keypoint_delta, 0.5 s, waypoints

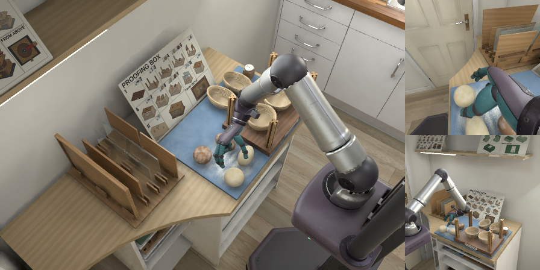R 104 1182 708, 23 77 -59, -93 -1 -37, 82, tips 14 -2 124, 24 95 126, 7 96 126, -10 40 65, -22 39 60. Base. Camera 1283, -1 82 57, 100 1 0

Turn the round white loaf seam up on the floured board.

R501561470499495494507498499t500500500i500500500m500500500r500500500l500500499 B500500500
